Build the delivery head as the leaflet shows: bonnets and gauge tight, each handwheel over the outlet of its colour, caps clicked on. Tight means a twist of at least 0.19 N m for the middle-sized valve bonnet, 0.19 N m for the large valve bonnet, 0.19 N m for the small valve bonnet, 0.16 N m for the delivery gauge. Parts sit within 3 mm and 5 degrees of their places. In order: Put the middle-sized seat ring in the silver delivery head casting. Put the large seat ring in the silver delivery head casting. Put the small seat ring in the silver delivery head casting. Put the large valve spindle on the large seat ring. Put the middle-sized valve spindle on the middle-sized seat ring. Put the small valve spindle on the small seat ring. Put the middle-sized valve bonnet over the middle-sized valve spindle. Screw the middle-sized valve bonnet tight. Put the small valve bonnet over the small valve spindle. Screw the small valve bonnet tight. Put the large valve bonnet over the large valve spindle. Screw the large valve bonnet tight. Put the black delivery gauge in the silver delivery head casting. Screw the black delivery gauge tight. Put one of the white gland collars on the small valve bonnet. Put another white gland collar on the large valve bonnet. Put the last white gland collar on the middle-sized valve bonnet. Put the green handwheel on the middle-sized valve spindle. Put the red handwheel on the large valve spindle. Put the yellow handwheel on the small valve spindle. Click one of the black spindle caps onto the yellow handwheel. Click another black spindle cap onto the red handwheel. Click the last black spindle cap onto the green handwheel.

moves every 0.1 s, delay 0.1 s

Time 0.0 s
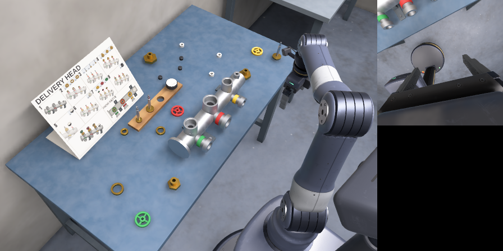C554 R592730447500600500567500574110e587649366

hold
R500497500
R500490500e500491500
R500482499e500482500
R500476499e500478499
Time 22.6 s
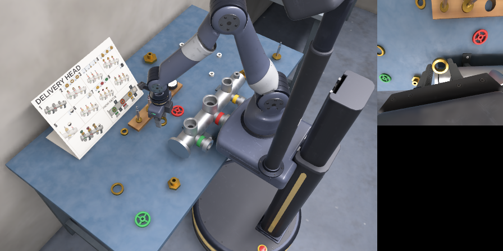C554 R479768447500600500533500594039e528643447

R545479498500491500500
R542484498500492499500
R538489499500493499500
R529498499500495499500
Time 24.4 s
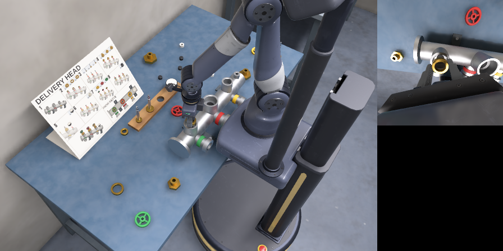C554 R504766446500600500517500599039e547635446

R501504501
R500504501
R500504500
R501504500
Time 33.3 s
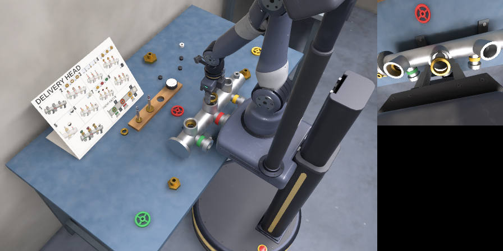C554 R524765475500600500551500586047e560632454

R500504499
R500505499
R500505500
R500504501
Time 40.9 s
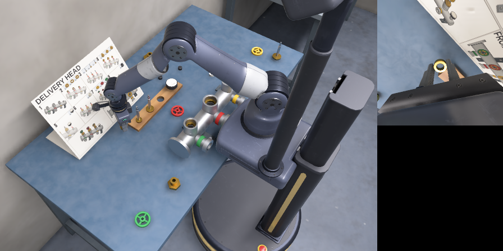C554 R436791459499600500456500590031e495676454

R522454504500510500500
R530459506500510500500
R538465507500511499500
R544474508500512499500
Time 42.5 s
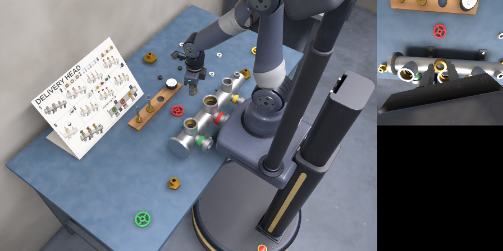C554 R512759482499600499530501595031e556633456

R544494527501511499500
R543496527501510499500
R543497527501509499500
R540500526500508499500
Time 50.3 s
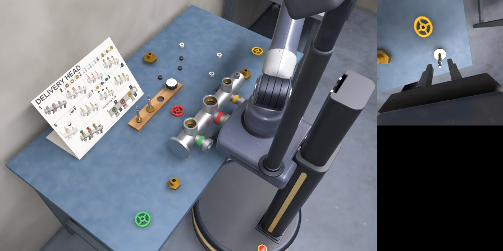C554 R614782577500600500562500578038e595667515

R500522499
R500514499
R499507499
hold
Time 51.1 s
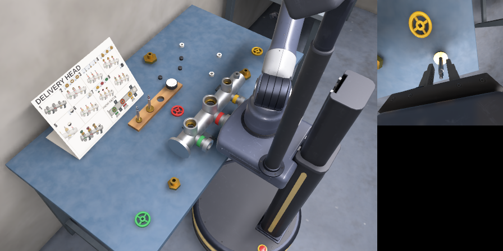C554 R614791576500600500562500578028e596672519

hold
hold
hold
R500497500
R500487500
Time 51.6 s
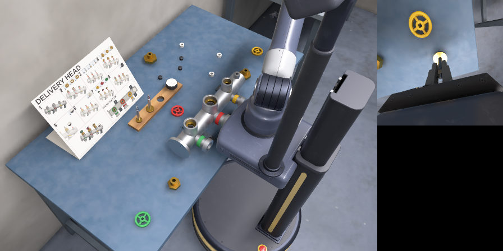C554 R614791576500600500562500578011e596672519

R498474498
R490467488
R480466478
R473470470
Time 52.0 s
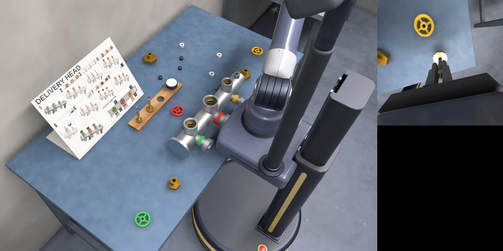C554 R612782574500600500562500578011e594666515

R470475466500499500500
R468479464
R468481463
R467482463
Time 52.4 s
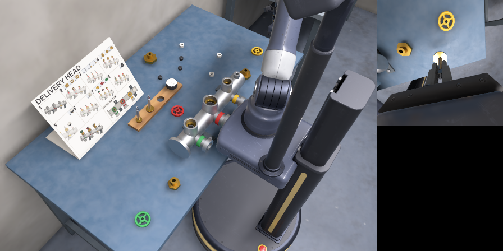C554 R600771561501600501562499579011e586652503

R467483462
R467483462
R467484463
R467484463500499501500
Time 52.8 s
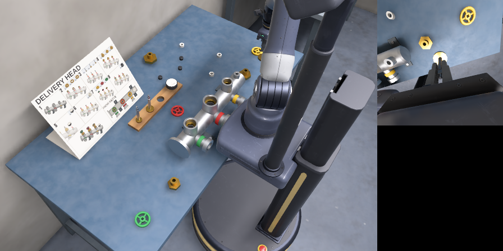C554 R584763542501600500562499579011e577640485

R468484464
R467483463499499500500
R467484463
R468484464
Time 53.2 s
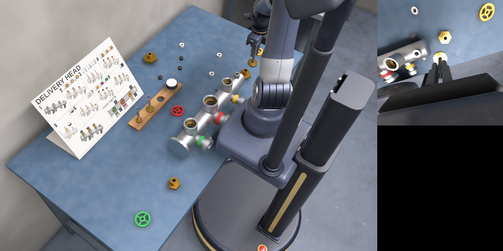C554 R571757528500600500561499580011e573635472

R468484464
R468484464500499501500
R467484464
R467484464
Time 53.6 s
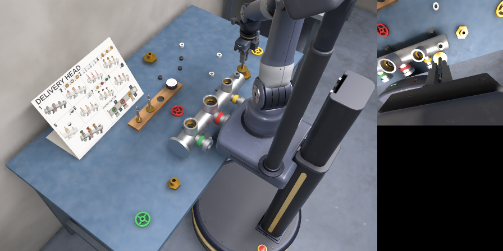C554 R557750512500600500560499580011e572632454

R467484465
R467484464
R467486464500499500500
R467490464
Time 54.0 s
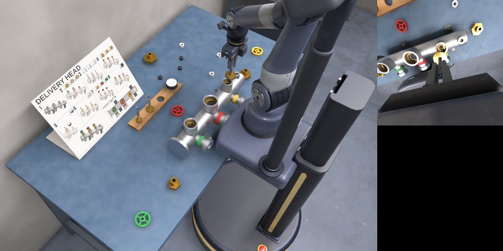C554 R543743496500600501560499580011e577631440

R466494464
R469503468
R474511473
R483518482
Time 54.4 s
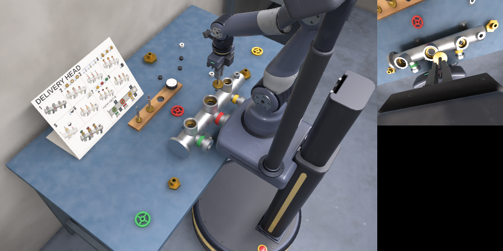C554 R529742480501600501559499581011e583632440

R491521491
R497518497
R499513500
R500506501
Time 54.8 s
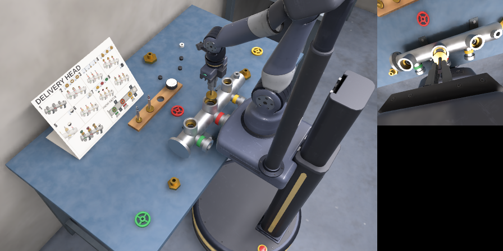C554 R524750475500600500559499581011e576631445

hold
R500500500
hold
hold
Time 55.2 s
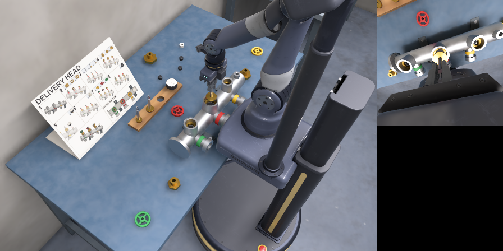C554 R524752475500600500559499581011e574631446

hold
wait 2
R501499502
hold
hold
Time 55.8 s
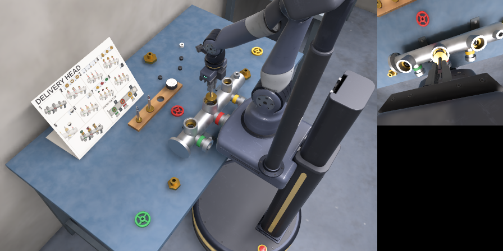C554 R524752475500600500559499581011e573631446

hold
R501501500
R501503500
R501504500
R500504500
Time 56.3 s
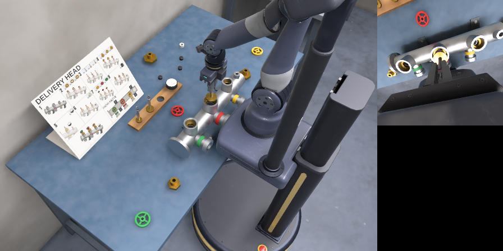C554 R525753475500600500559499581011e573631447

R500504501
R500504501
R501504500
R501504500
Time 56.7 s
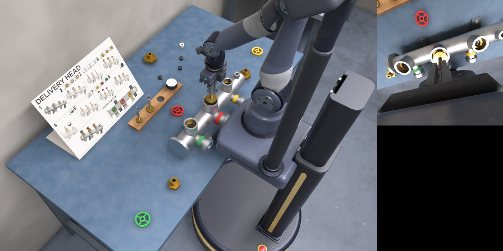C554 R524755475500600500559499581011e570631448

R500504500
R500504500
R501504500
R501504500
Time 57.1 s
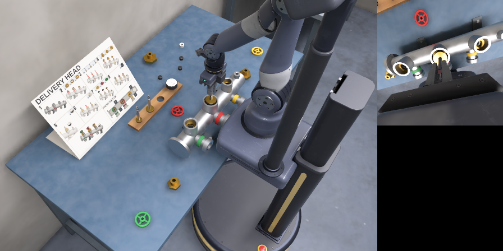C554 R524757475500600500559499581011e568631449

R501504500
R500504501
R500504501
R500504500
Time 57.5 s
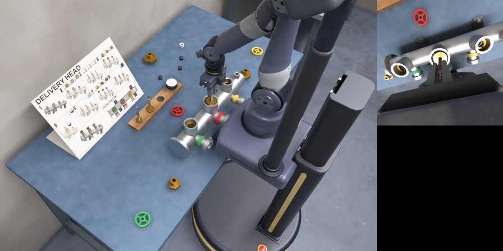C554 R525759475500600500559499581011e566632451

R501504500
R501504500
R501503500
R500499500
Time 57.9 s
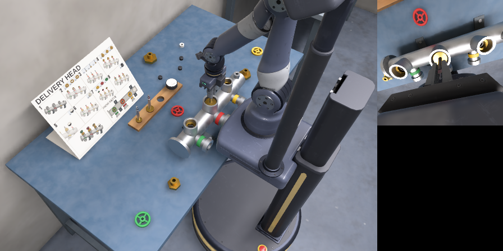C554 R525761475500600500559500581011e564632452

hold
hold
hold
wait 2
R501500501500500500523
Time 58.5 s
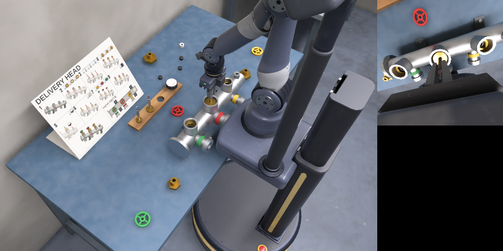C554 R524761475500600500559499581011e564632452

hold
hold
hold
hold
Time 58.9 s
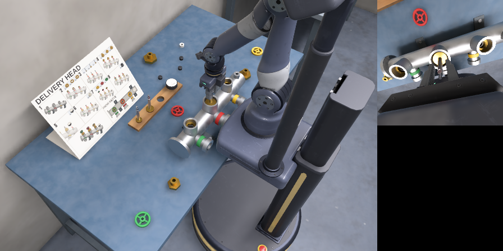C554 R525761475500600500559499581034e564632452

hold
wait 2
R500487500
R499474500
R495464501500499501500
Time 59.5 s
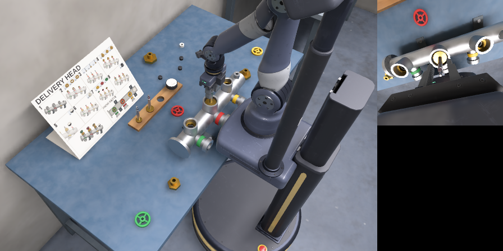C554 R524757475500600501559499581034e566632451

R488464503499498500504
R473478507499497500500
R458496509500496500500
R451508510500495499500
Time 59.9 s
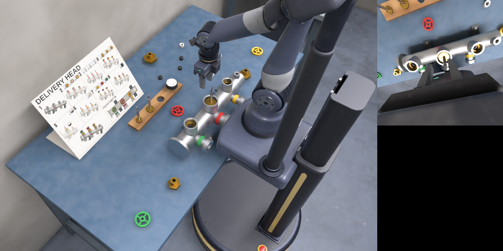C554 R516746477500600500556500583038e574631446

R450512510500494500500
R452515510500493501500
R453517510500493501500
R453517510500493501500
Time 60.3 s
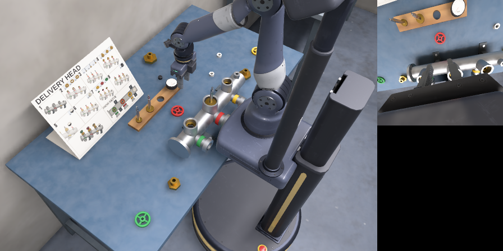C554 R495751481500600500548500588038e553634455

R453517510500493501500
R454519510500494501500
R456521509500494501500
R462521508500495501500
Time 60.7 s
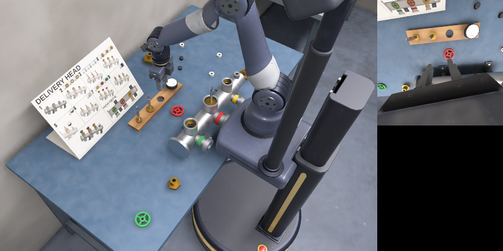C554 R474759485500600500540500592038e534642462

R467521507500496500500
R476521505500497500500
R485521503500498501500
R494516501
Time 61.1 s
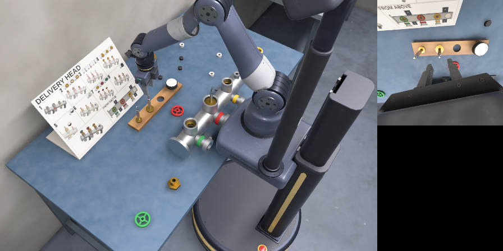C554 R461769487501600500534500594038e519652466

R498512501
R500506500
R501502500
hold
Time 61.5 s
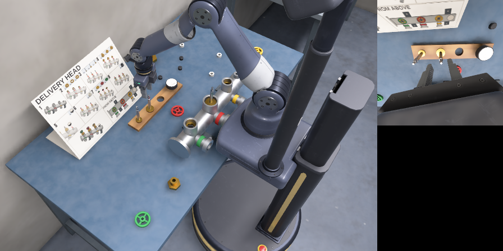C554 R459774488500600500534500594038e516655467

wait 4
R502498500
hold
hold
hold
R502512500
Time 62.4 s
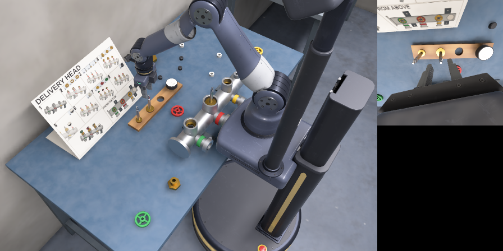C554 R460773488500600500534500594038e516655467

R502525501
R502529501
R502526500
R502521500
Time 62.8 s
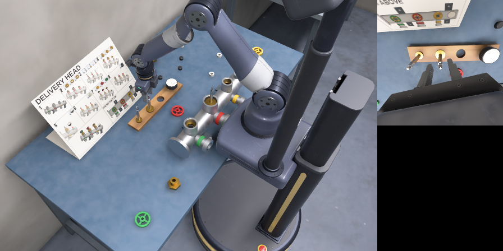C554 R460782488500600500534500594038e512659469

R501515500
R501507500
hold
hold
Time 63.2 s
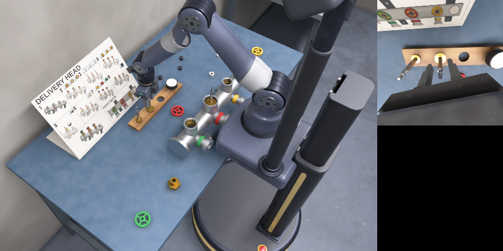C554 R460789488500600500534500594038e508663470

R501499500500500500462
hold
hold
hold
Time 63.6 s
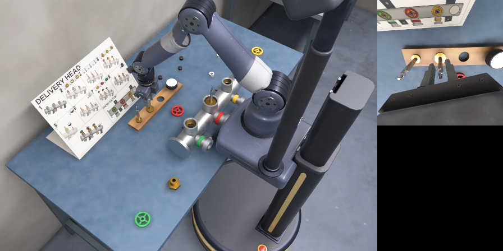C554 R460789488500600500534500594019e508663470

hold
hold
hold
hold
R501486500
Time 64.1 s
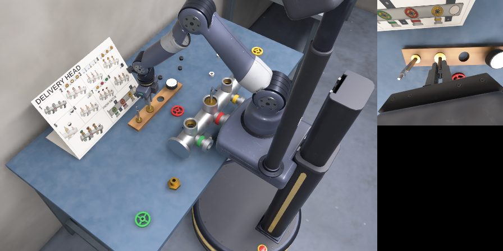C554 R460789488500600500534500594011e508663470

R503472498
R511463490
R520461482
R527463476
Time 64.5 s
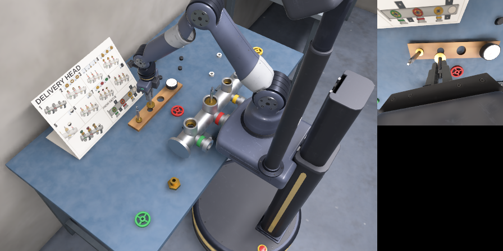C554 R463777485500600500534500594011e514656468

R531467472
R533470469
R534472469
R534473468
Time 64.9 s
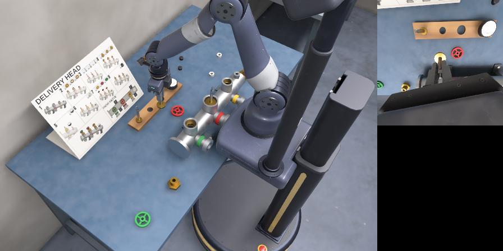C554 R476763472500600500534500594011e529643459

R534474468
R534475468
R535476468499501500500
R533480470
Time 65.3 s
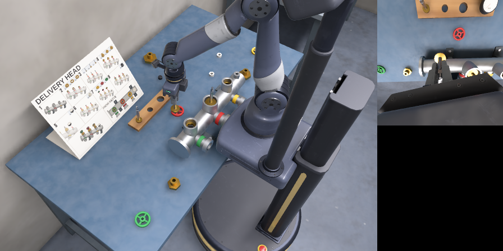C554 R491752458500600500534500594011e548635450

R531485472
R524495478
R518504484
R510509491
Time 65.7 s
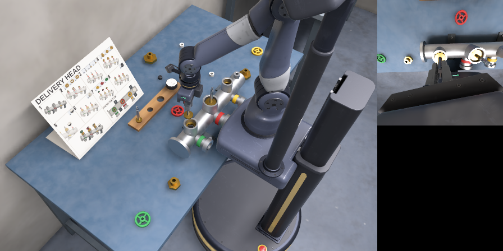C554 R503748447500600500535500594011e564632447

R503510497
R500507500
hold
hold
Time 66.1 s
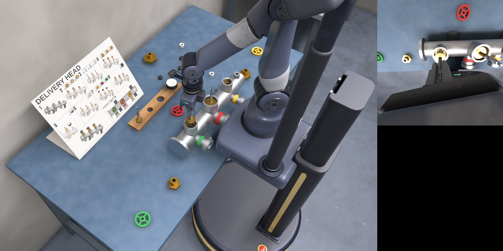C554 R504752446500600499535501594011e563632446

hold
R501501501
R501503501
R501505501
R500505501
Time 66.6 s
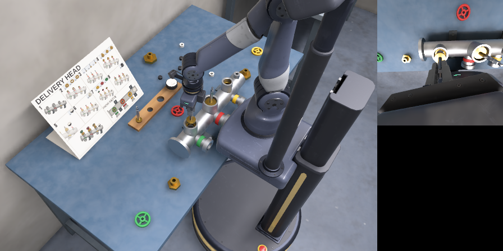C554 R505753446500600499535501594011e562632446

R500504501
R501504500
R501504500
R501504500
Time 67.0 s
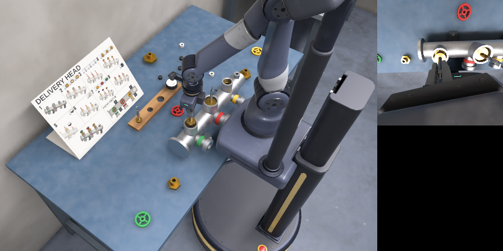C554 R504755446500600499535501594011e560632446

R501504501
R500504501
R500505501
R501505500
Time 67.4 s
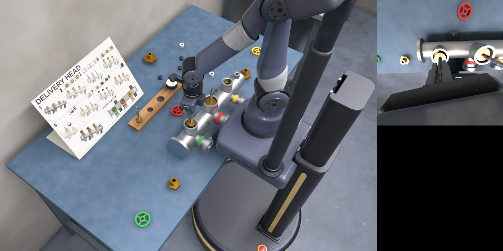C554 R504757446500600499535501594011e558633446

R501504500
R501504500
R501504501
R501504501
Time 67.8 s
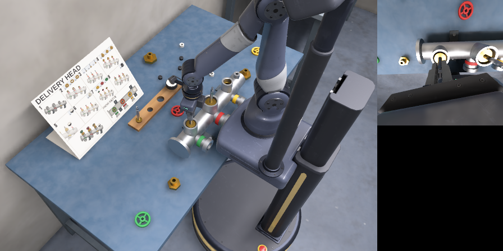C554 R505760446500600499535501594011e555633446

R500504500
R500505500
R501504501
R501499501
